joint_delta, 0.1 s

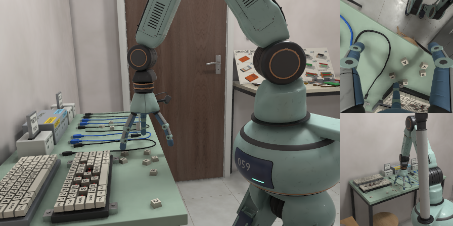R joints 33 21 128 11 25 -112, 300 -210 888, 1 0 -100, 35 94 0, 142, tips 0 -83 146, 71 41 146, -69 40 148. Torso joints 275. Base. Camera 646 564 1173, -48 -85 -23, -87 49 -2

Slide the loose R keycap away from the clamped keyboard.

R461487505487506551500t500500500i500500500m499501499
